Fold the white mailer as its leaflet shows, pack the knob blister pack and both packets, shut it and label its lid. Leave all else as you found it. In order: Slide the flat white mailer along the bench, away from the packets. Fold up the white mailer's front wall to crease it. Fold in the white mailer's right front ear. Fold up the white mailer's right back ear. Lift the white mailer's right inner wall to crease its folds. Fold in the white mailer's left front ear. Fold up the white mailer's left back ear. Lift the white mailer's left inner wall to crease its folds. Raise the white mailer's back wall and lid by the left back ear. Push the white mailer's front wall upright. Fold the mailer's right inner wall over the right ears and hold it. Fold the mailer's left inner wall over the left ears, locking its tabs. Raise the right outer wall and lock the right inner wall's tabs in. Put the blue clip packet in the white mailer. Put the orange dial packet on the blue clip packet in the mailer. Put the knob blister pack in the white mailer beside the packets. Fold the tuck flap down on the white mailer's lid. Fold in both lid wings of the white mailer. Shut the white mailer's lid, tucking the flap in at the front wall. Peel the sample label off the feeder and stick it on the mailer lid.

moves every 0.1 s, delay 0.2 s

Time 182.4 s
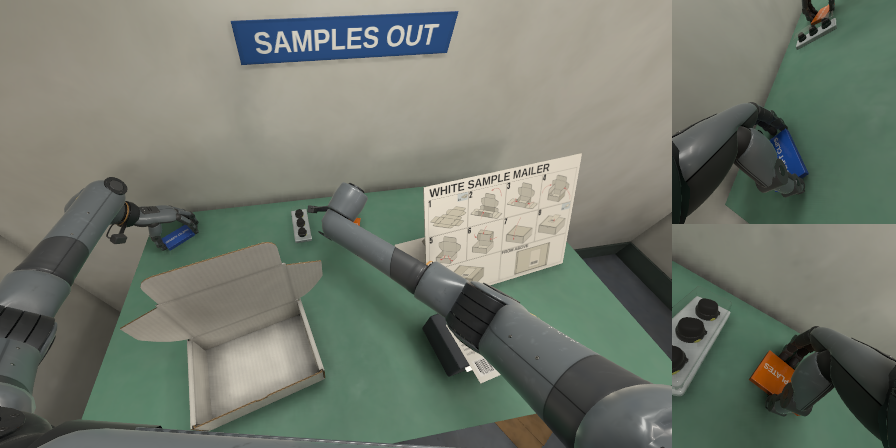C550 R506658390500600500510500600057t517510624i527583624m506583624r484581621e557603293 L383659374500600500432499427079t517498624i528406625m506397624r483406621e394591278 E503550

hold
Rm500495500
Rm500495500
Rt500505500i500498500m500499500r500499500
Rt500510500i500495500m500499500
Rt501515499i499493500m500497500r500498500
Rt500512499i499492500
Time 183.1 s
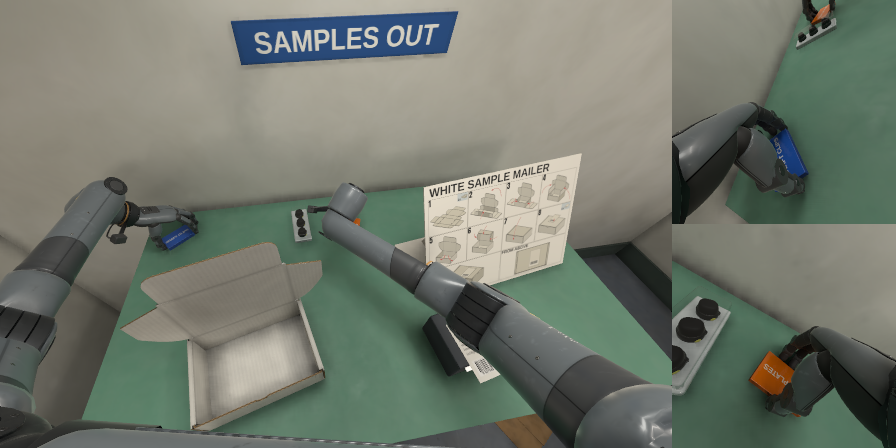C550 R506658390500600500510500600054t517511624i527584625m506580624r484580621e557603293 L383659374500600500432500427079t517498624i528406625m506398624r483406621e394591278 E503550

Rt500512498i499491499m500494499r500498500
R500504499i499490499m500493499
R500503499r500498500
Ri499492499
L498502498
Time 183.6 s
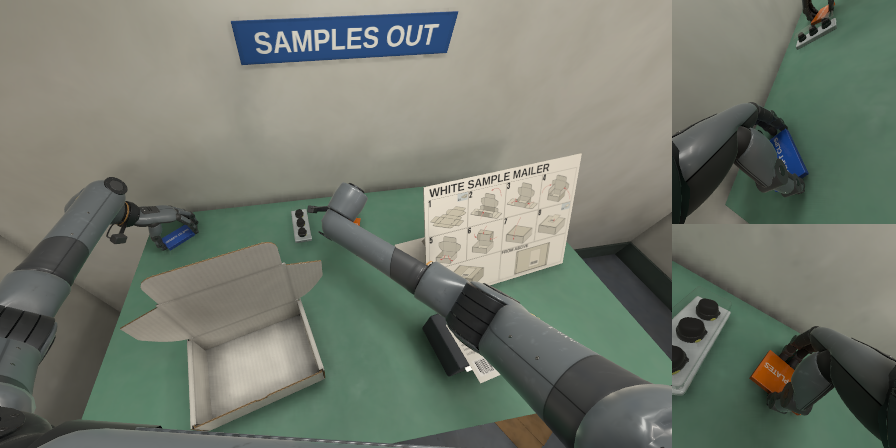C550 R506658390500600500510500600051t517513623i527582625m506580624r485579621e557603293 L383659374500600500432500427079t517498624i528406625m506398624r483406621e394591278 E503550

R500502499 Lt502489501
hold
hold
hold
R500496499 L499497499
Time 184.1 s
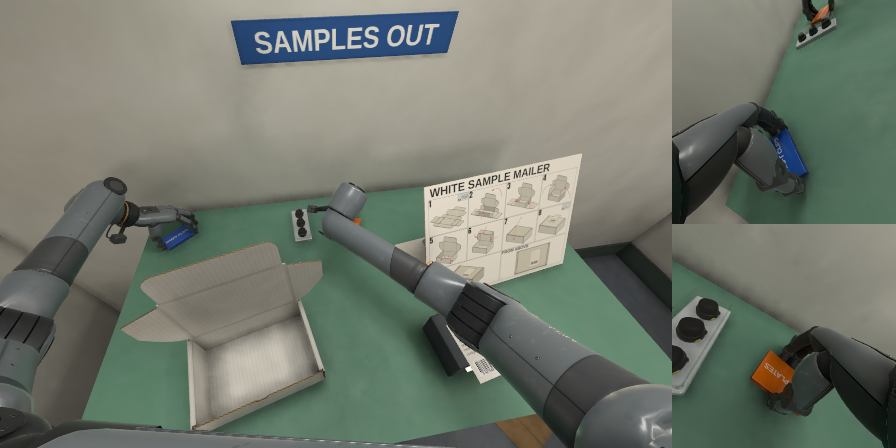C550 R506658390500600499510501600051t516513623i527581624m506580624r485579621e558603293 L383659374500600500432499427079t517498624i528406625m506399624r483406621e393591278 E503550

R500489499 L499491499
R500476500t501513499i500494500r500498499 L499479500
R500463500e511491508 L499467500
R501453499e513488510 L500456500
R501446499e510487510 L503451499500499500500t500489500r500503500
R503443499e508487509 L509449499501498499500
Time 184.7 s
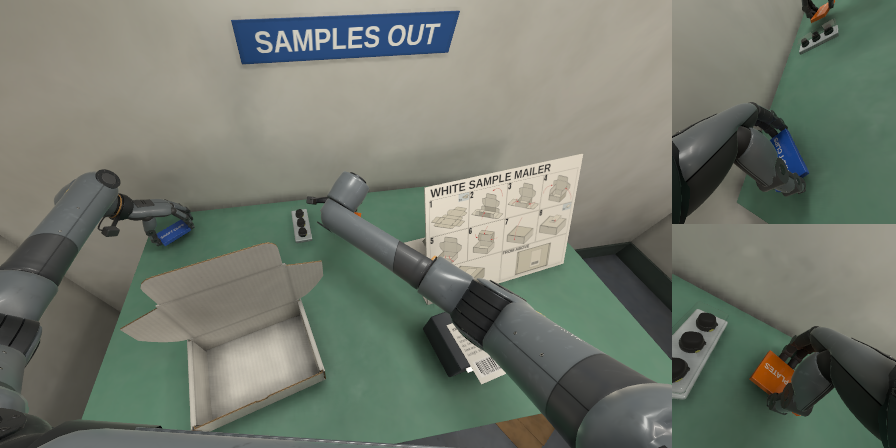C550 R506646390500600499510501600051t516513623i527581625m506579625r485578621e562600296 L382649373499600499432498427076t518498624i528406625m506404625r483407621e389587274 E503550

R505441498501499500500e508487510 L516452499503498497500
R507439497501498500500e509487509 L525453500504496497500
R510438497502498500500e509485510 L533454500505495496500
R511437497502498500500e509482511 L538455499506494496500
R511437496502498500500e511476513 L540456499507494495500
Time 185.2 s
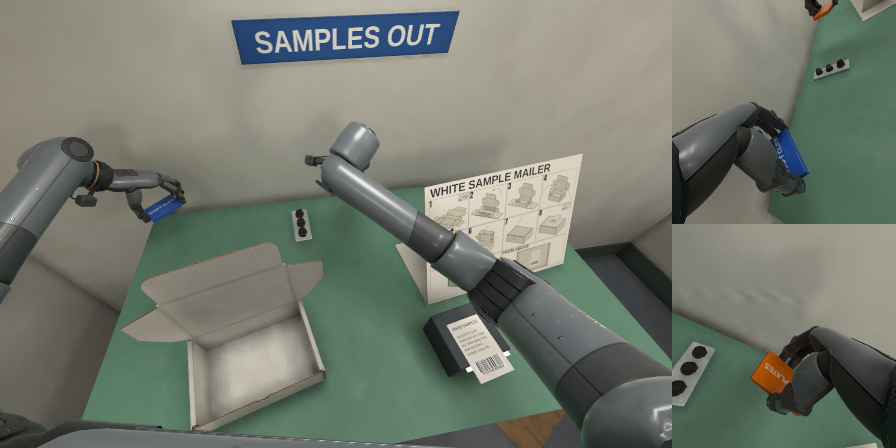C550 R509615389500600501508500600051t516513623i527581625m506579625r485578620e567593300 L391622373502600504436504423076t517498624i528406625m506404625r483407621e383581266 E503550

R510437496502498500500e509474513 L540456499507494495500
R511437496502498500500e506475512 L540457499507494495500
R513440495503497500500e505478510 L541457500507494495500
R516445494504497501500e509481507 L541457500507494495500
R525456491505495501500 L541456499507493495500
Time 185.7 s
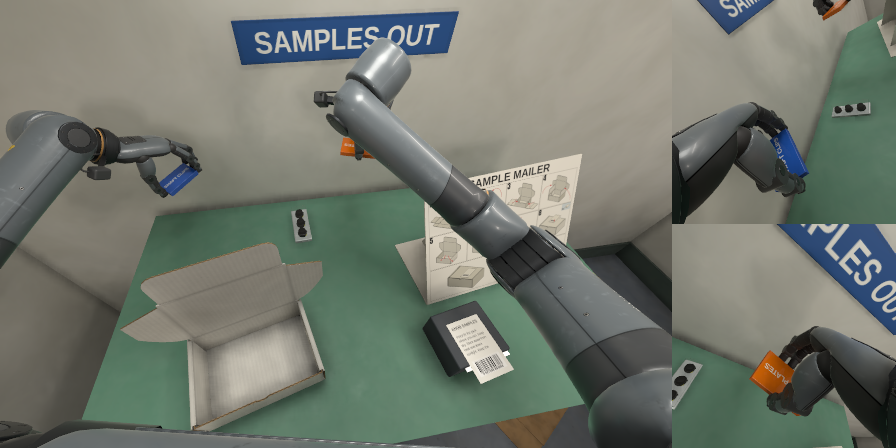C550 R514581387499600505504495600051t516513623i527581625m506579625r485578620e571580307 L413599373509598517446519418076t517498624i528406625m506404625r483407621e381579262 E503550

R534466487507493501500t502514499 L542456499506493495500
R545478483509492501500 L543456499507494495500
R552489480511490501500 L542457499507494496500
R557497478513489501500 L541457499507494496500
R560500476513488502500 L539459499506494495500
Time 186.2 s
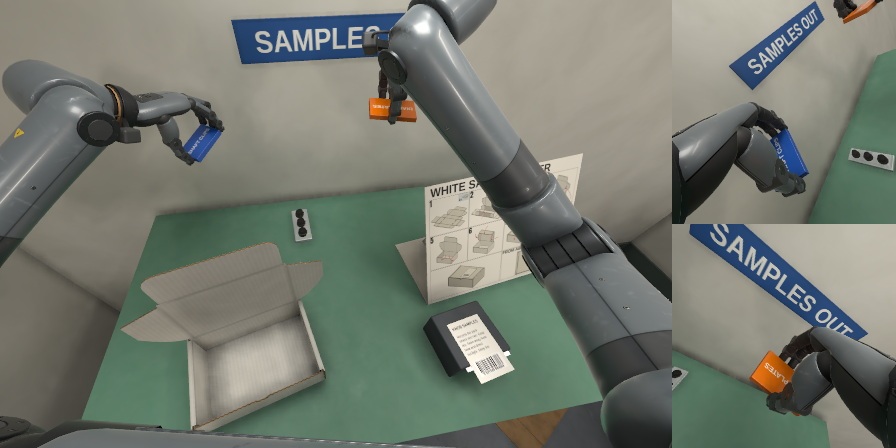C550 R532562380496598519492481598051t517513624i527581625m506579625r485577620e587582300 L436575374514594531458534416076t517498624i528406625m506404625r483407621e382577268 E503550

R561501476513488502500 L524475499504497497500
R557501478512489501500 L508492500
R535500486508493500500 Lt499489500r500504501
hold
R499500501
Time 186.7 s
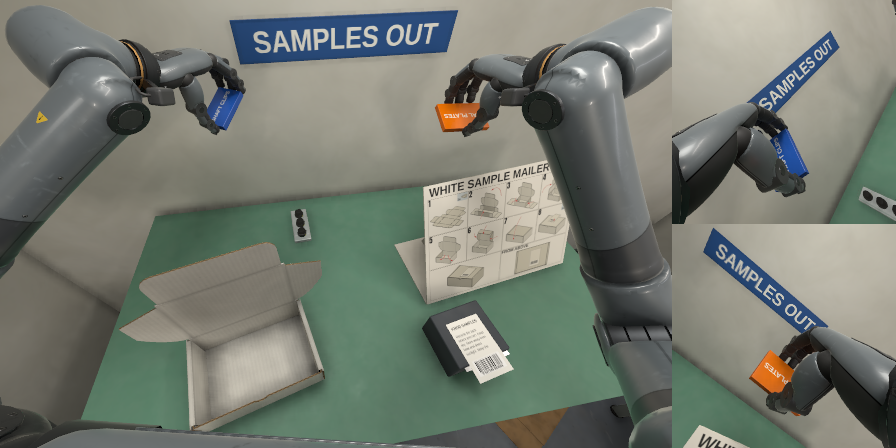C550 R562561369488591540473458587051t517513624i527581625m506579625r485577620e603595276 L449561374516591539466542416076t517498624i528406625m506404625r483407621e383575275 E503550

Lr500503500
hold
hold
R501500499 L501498499
R501500499 L500498499
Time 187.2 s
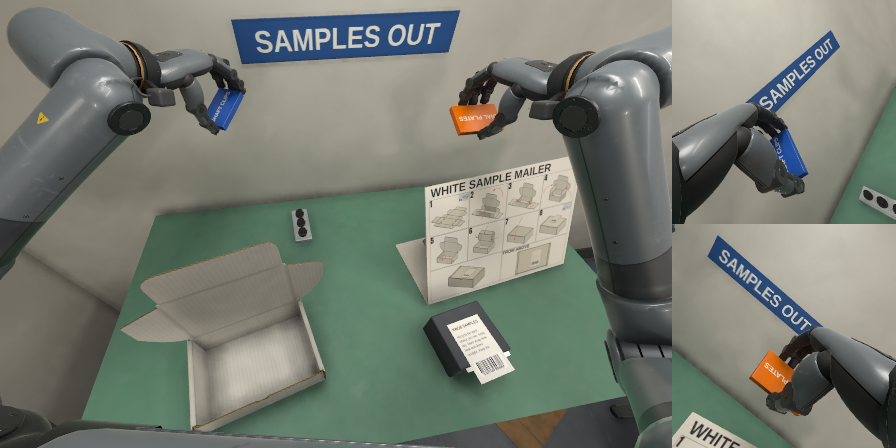C550 R563561369487591540472458586051t517513624i527581625m506579625r485577620e604595275 L449561374516591539466542416076t516497624i528406625m506404625r483406621e384575275 E503550

L500499500
hold
Rt500513499r500500501
hold
Lt502489501 B499500502
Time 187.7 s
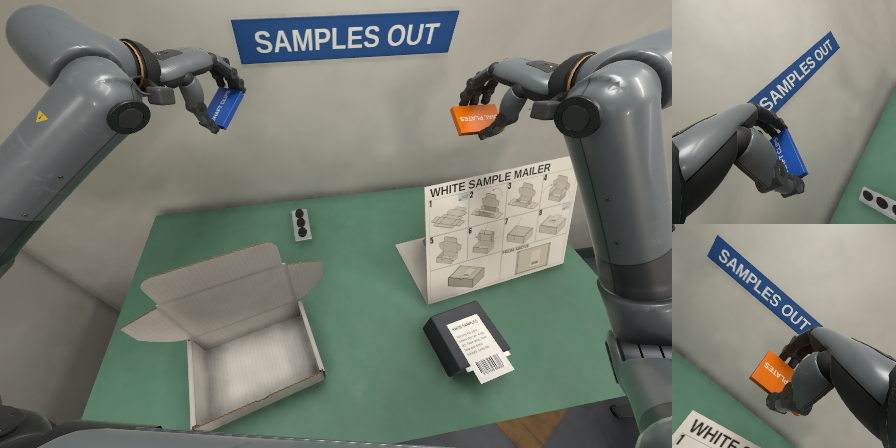C550 R564561369487591540472458586051t517513624i527581625m506579625r485577620e604595275 L449561374516591539466542416076t516497624i528406625m506404625r483406621e384575275 E503550

B497500510
B494500522
R498499499 L498499498 B490500537
B487499549
R497498498 B484499559
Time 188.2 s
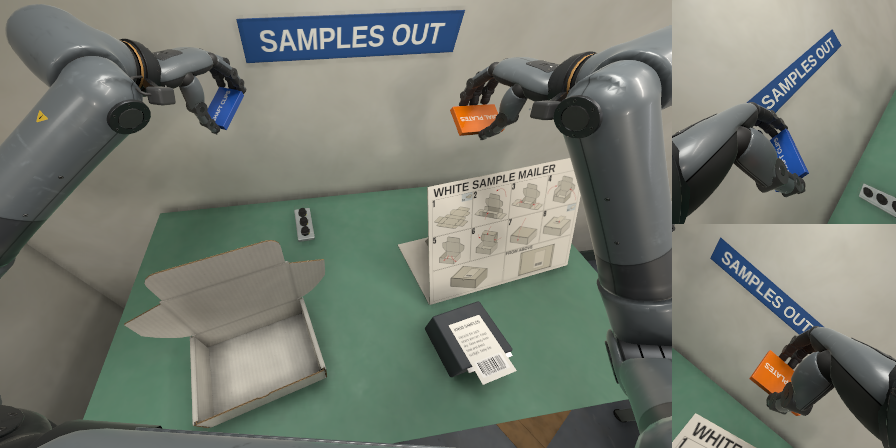C550 R563561369487591540472458586051t517513624i527581625m506580625r485578621e603595276 L449561374516591539465542416076t517497624i528406625m506404625r483406621e383575272 E503550

L498499498 B482499566
B479499572
R500500499 L500499499500499500500 B478498577
B477498581
R499499499 B478498582
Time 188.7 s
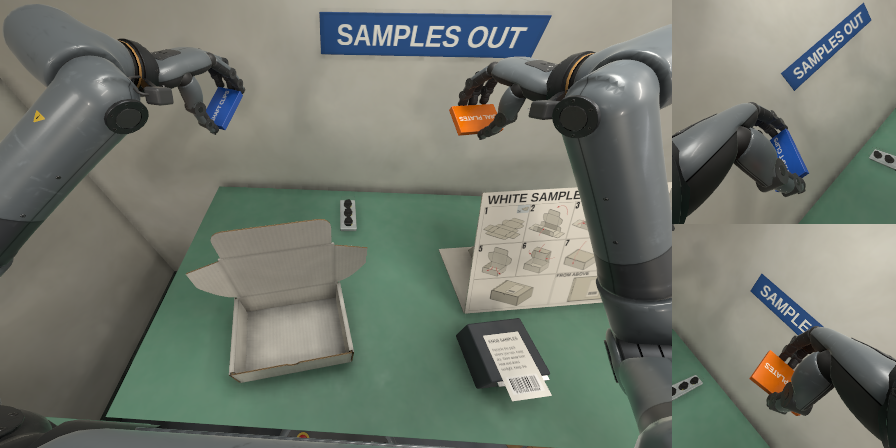C550 R563561369487591540472458586051t517513624i527581625m506580625r485578621e604595275 L448561374516591539466542416076t517497624i528406625m506404625r483406621e384575275 E503550

L499500499 B478498579
B479498574
B480498568
B483498560
Lt500489500 B486499550
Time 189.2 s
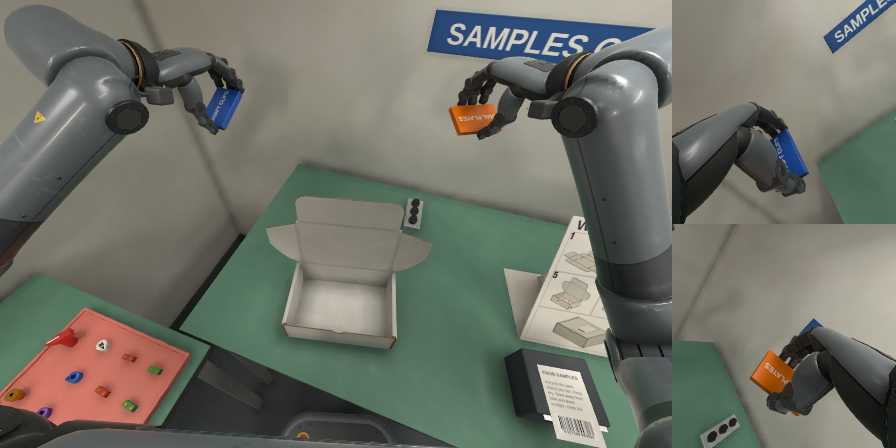C550 R563561369487591540472458586051t517513624i527581625m506580625r485578621e603595277 L448561374516591539466542416076t517498624i528406625m506404625r483406621e383575271 E503550

R502501500 L502500501 B488499540
B491499531
R500496491 L500497491 B495499516
R501496491 L501497492501501500500
hold
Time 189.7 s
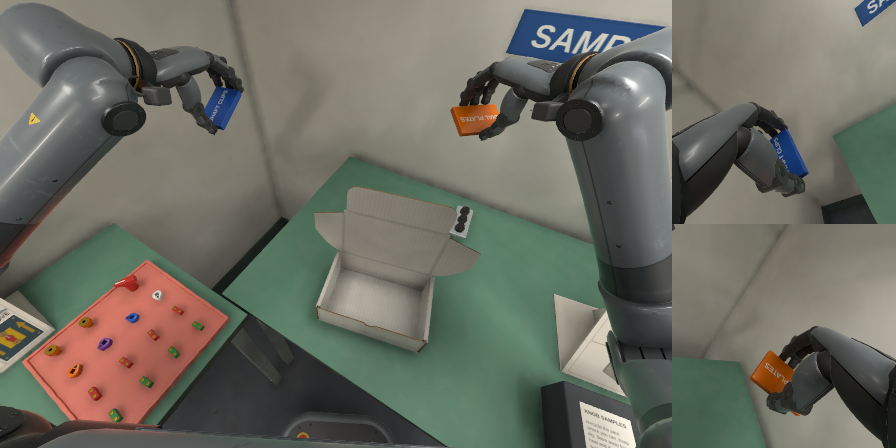C550 R563561366487591540472458586051t517513624i527581625m506580625r485578621e604595271 L448561372516591539466542416076t517497624i528406625m506404625r483406621e383575270 E503550

hold
hold
R498500498
hold
hold
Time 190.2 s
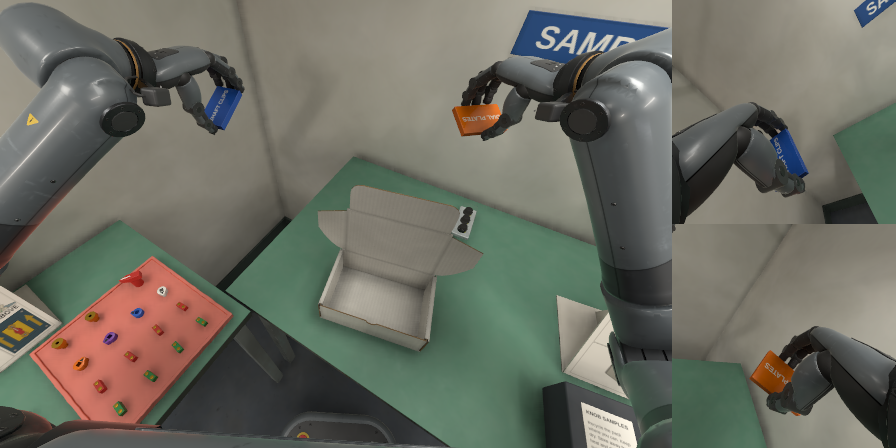C550 R563561366487591540472458586051t517513624i527581625m506580625r485578621e604596271 L449561371516591539465542416076t517497624i528406625m506404625r483406621e383575270 E503550

hold
hold
hold
L509515481499510503500 B500500500
L519531465498519506500
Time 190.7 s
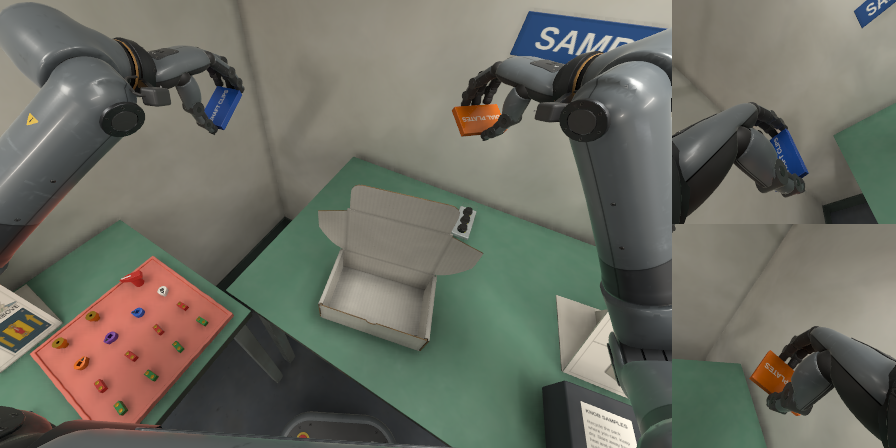C550 R563561366487591540472458586051t517513624i527581625m506580625r485578621e604596271 L449561371516591539465542416076t517497624i528406625m506404625r483406621e383575271 E503550

L522537459497523507500
L523537459497523507500
L524537460497523507500
L524538460496524507500
L525537461496524507500
